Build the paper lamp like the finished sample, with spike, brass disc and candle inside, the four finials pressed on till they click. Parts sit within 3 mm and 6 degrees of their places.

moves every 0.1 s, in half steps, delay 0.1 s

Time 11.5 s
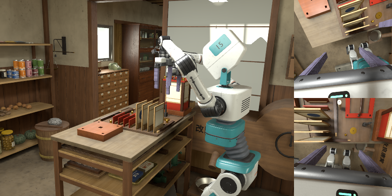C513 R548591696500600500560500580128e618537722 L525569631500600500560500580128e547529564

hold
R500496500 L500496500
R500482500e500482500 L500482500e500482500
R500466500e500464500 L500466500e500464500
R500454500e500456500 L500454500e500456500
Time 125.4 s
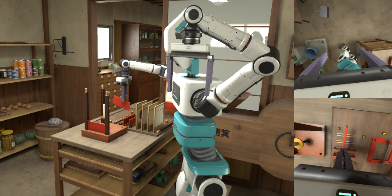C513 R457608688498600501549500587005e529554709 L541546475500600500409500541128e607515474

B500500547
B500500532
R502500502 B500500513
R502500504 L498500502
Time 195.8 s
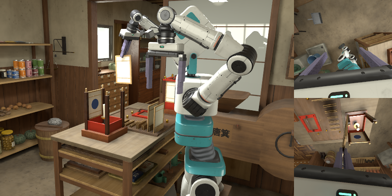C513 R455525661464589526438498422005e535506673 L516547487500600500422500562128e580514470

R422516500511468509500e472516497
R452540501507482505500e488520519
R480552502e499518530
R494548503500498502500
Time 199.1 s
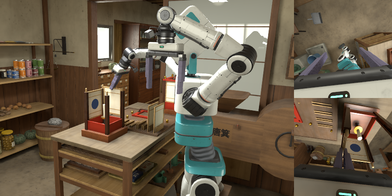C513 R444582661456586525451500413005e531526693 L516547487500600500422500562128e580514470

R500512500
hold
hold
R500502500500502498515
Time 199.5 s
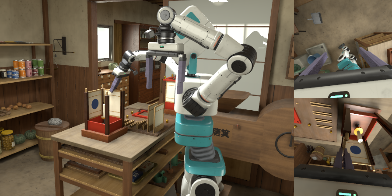C513 R444584661456586525451500413005e531526693 L516547487500600500422500562128e580514470

hold
R500502500500500500500
hold
R500494500
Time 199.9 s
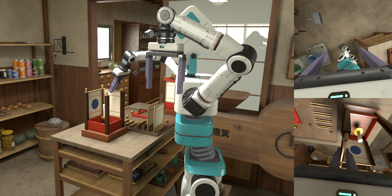C513 R444584661456586525451500413020e530526693 L516547487500600500422500562128e580514470

R502476500
R506454499500502498500e507480489
R520442502496512496500e513472487
R539444506493526495500
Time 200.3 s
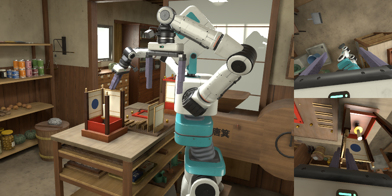C513 R446576661459587525447500415020e532523691 L516547487500600500422500562128e580514470

R559468508491538495500
R571494509489544493500
R577516510491548491500
R580526512491552491500e519492504
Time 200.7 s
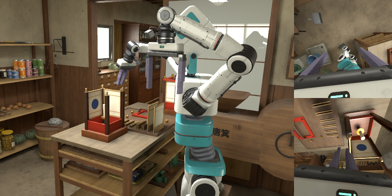C513 R461573663472591530423497436020e536520692 L516547487500600500422500562128e580514470

R579534510493552493500
R579536510497552494500
R579538510499552494500
R577538510501552494500e513498507
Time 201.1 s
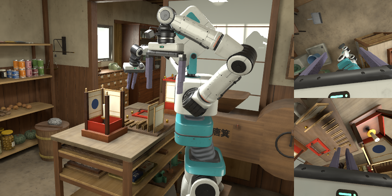C513 R478581665488593535404499470020e540520694 L516547487500600500422500562128e580514470

R577540510503552494500e513496505
R579538510504550496500e513498505
R577536510506550495500
R573534509508548497500
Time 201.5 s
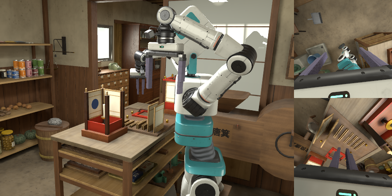C513 R495589667506592539400503508020e543519695 L516547487500600500422500562128e580514470

R565532507510542497500
R559528506510538497500
R551524507510532499500e506496497
R543520506508526499500
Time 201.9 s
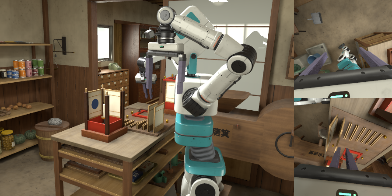C513 R508595669518589543407502537020e544520696 L516547487500600500422500562128e580515470

R532514503506522499500
R524510504506516499500
R514506503504508500500
hold
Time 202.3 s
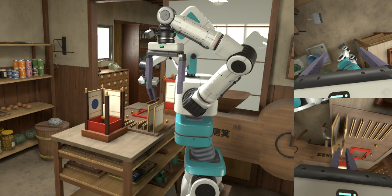C513 R514598670524587544412500548020e544519696 L516547487500600500422500562128e580515470

hold
hold
R500514500
R500530500
R500534500
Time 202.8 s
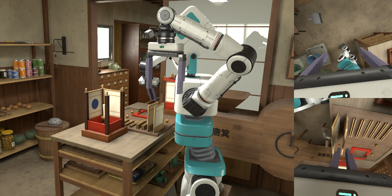C513 R514600670524587544412500548020e543520696 L516547487500600500422500562128e580515470

R500532498
R500526500500502500500
R500518500500502500496
R500510500
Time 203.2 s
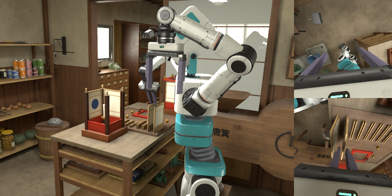C513 R514606670524587544413500548020e541522696 L516547487500600500422500562128e580515470

hold
R500500500500500500496
hold
R500500500500500500497
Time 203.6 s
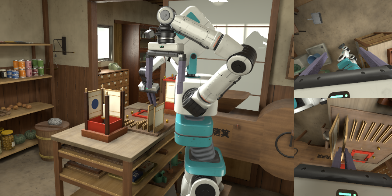C513 R514607670524587544413500548012e540523696 L516547487500600500422500562128e580515470

hold
R500500500500500500497
hold
hold
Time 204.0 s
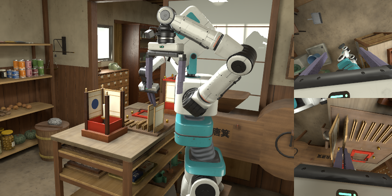C513 R514607670524587544413500548005e540523696 L516547487500600500422500562128e580515470

R500496500
R500480500e510488497
R500458500e520482496
R500432498500502502500e528478497
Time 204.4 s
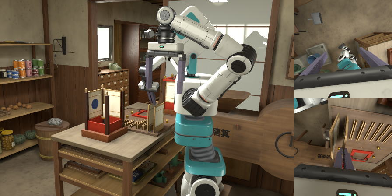C513 R514603670524587544412500548005e543520696 L516547487500600500422500562128e580515470

R499414494498506504500e534476497
R497404488497522514506e539472492
R496406480498538522500
R494418477497544526500e526488497
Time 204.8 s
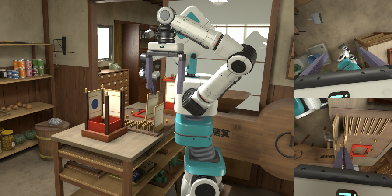C513 R513583667521590538422492562005e551515695 L516547487500600500422500562128e580514470

R491432475497546526500e518492498
R490444477495550525500e512494499
R487450475494550523500e508496499
R487454475494550523500
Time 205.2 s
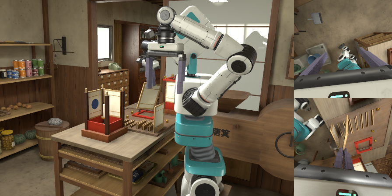C513 R511569662516595528452483586005e554514695 L516547487500600500422500562128e580514470

R485456475492550523500e508494495
R483458476490550521500e504498500
R482460478490550517500e502496496
R481462476489552515500e498498496
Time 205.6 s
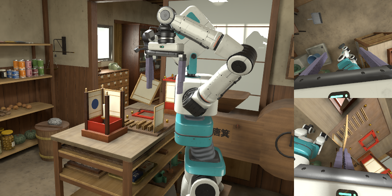C513 R508560656509598517490484598005e556512694 L516547487500600500422500562128e580514470

R481462474489552515500e499496494
R479462476489552515500e503490492
R475462476487552513500e495494494
R473462477485552512500e493496493
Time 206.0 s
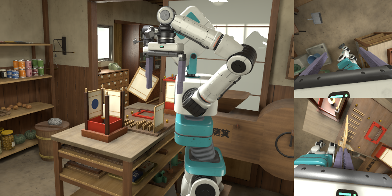C513 R503551651503600505531494595005e555511692 L516546487500600500422500562128e580514470

R470464479485552510500e495492488
R464462480485552510500e485494489
R458462478485552508500e480494486
R452464479483552506500e482488480
